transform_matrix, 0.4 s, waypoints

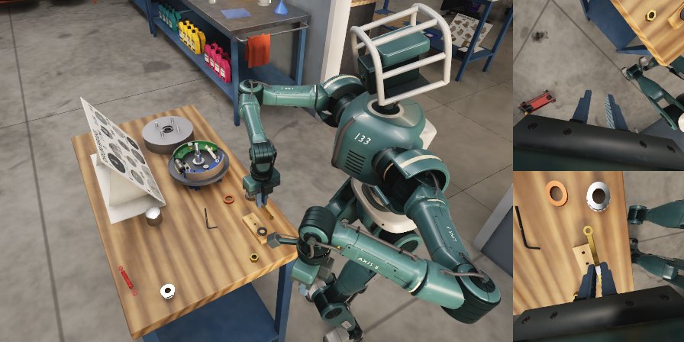R 388 -16 92, -1 1 -100, -97 -25 1, 10. L 384 359 206, -1 -1 -100, -71 -71 1, 26. Base. Camera 614 754 947, -20 -72 -67, -97 26 1
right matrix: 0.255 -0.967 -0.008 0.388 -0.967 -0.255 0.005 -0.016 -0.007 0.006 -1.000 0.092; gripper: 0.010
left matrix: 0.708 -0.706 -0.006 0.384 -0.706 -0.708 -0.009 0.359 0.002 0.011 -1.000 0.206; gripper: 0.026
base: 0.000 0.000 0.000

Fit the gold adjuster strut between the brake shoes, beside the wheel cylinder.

right matrix: 0.255 -0.967 -0.001 0.480 -0.967 -0.255 0.003 -0.125 -0.003 0.001 -1.000 0.144; gripper: 0.000
left matrix: 0.708 -0.706 -0.007 0.384 -0.706 -0.708 -0.009 0.359 0.002 0.011 -1.000 0.206
